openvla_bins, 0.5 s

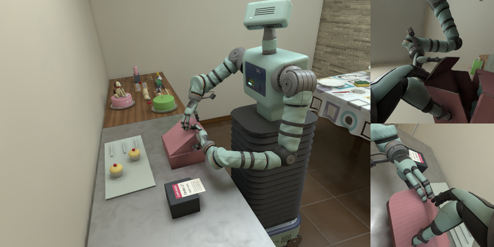R 33 3 1131, 11 85 51, -67 45 -60, 77, tips 13 -6 105, 18 84 105, 4 84 105. L 37 65 1090, -62 11 78, 1 99 -13, 72, tips 13 3 105, 18 -82 105, 3 -82 105. Base. Camera 713, -9 -88 -47

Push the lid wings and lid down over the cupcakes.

129 132 126 130 128 128 246 128 128 128 128 128 128 128 128 128 128 128 128 128 128 128 225 129 128 127 128 129 128 128 128 128 128 128 128
